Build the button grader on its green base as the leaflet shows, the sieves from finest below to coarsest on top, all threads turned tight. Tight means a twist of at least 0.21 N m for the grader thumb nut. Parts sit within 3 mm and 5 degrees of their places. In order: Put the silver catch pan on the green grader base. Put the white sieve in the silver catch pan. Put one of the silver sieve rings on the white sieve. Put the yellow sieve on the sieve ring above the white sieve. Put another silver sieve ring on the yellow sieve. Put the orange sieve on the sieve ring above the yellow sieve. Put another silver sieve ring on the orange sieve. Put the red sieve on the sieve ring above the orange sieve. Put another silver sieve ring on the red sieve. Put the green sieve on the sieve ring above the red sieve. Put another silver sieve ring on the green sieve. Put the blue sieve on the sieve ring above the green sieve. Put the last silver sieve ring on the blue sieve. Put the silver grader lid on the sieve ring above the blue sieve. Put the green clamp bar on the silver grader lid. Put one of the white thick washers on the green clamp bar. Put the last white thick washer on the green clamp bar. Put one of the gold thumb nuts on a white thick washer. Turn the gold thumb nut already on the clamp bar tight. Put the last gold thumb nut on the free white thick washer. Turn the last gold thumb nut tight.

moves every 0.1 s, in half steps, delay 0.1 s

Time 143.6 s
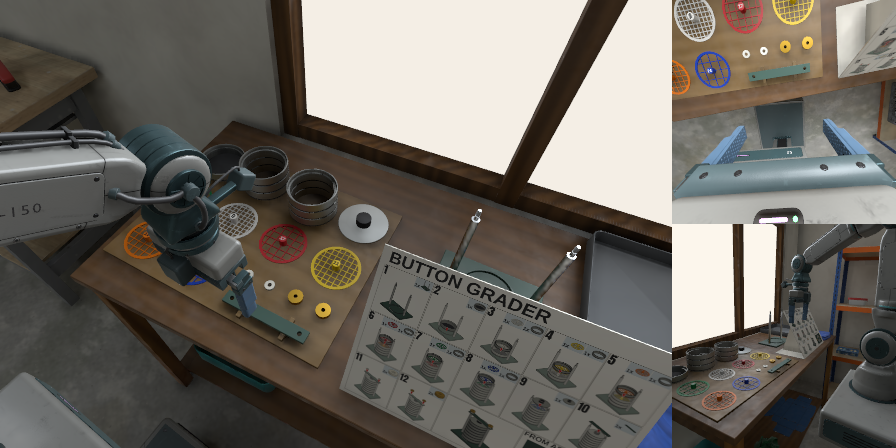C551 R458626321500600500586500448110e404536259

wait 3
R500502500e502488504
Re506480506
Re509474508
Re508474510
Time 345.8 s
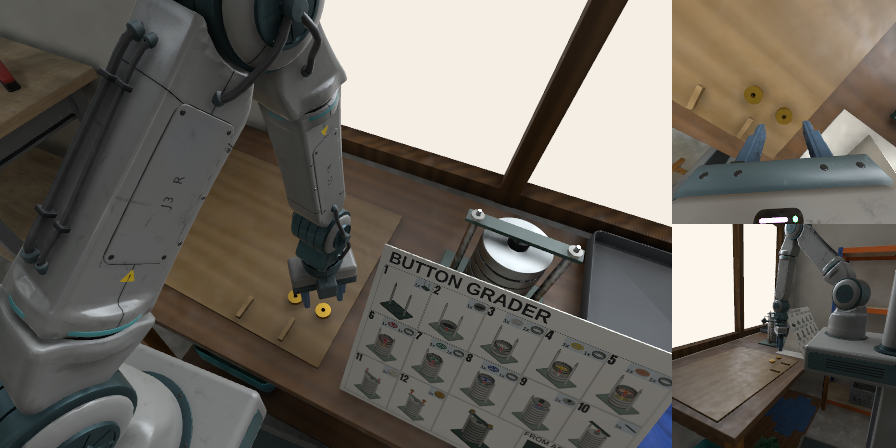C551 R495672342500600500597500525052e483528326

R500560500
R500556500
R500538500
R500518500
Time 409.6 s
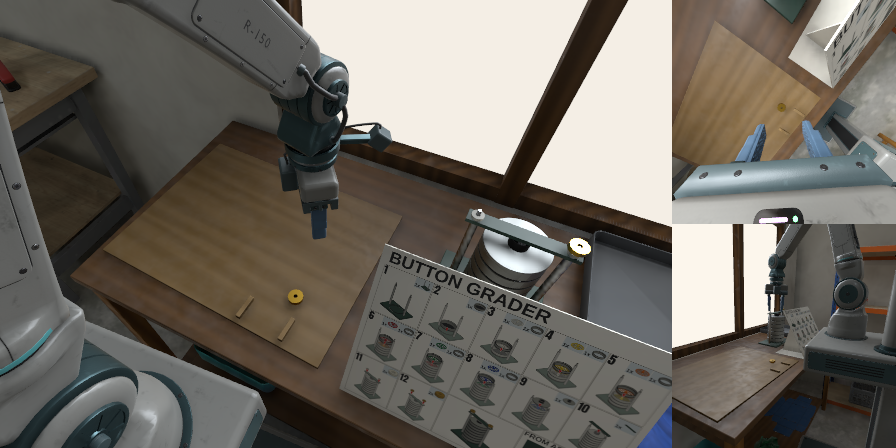C551 R491620349500600500525500403052e452502298

R450542504501466503500
R466578502499476502500
R483608501500488500500
R493618500500496500500
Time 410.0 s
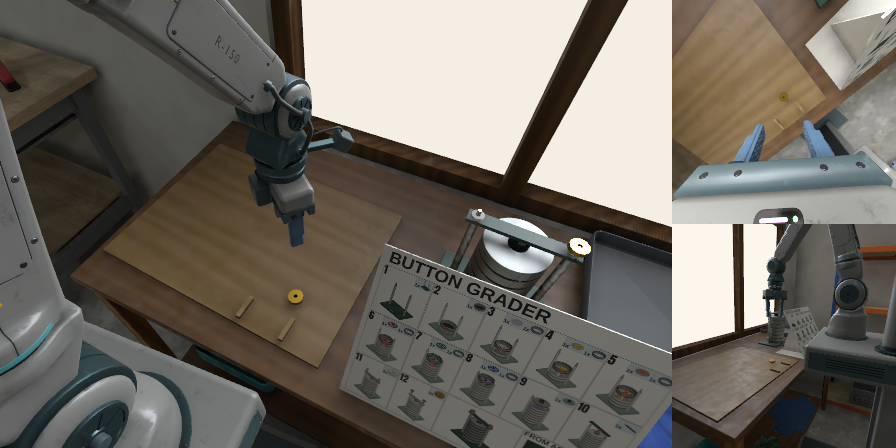C551 R481628349500600500547500412055e452503301

R498616499
R501616498
R501612498
R501606498
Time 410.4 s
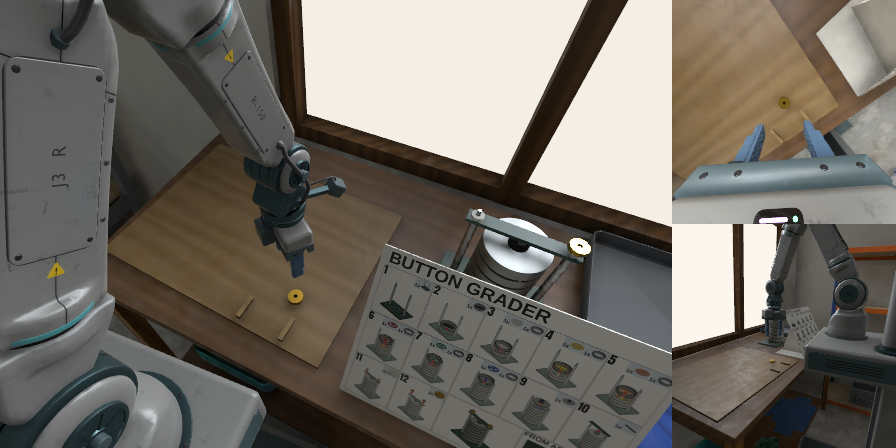C551 R481652349500600500548500413055e462513320

R500584500
R500558500
R500530500
R500512500
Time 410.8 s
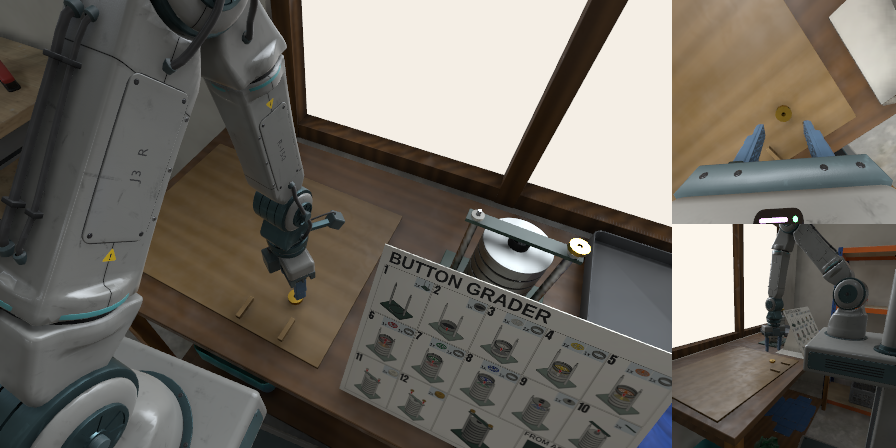C551 R481670349499600500548500412055e471525333

hold
hold
hold
R500512500
R500526500
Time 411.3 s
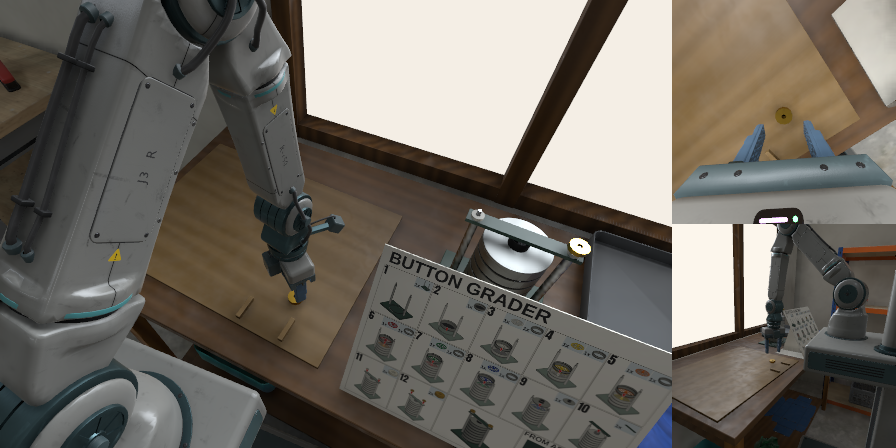C551 R481671349500600500548500412055e471527334

R500548500
R500560500
R498556499
R500540500
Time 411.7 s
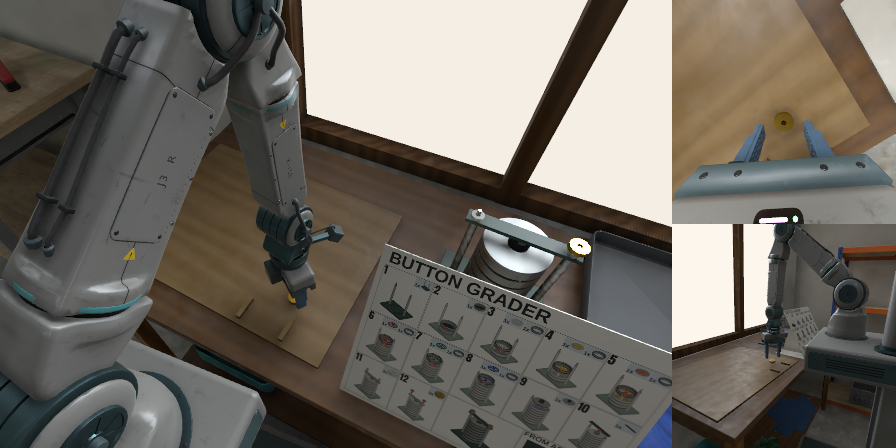C551 R480680349499600500548500412055e475534339

hold
R500506500
hold
hold
hold
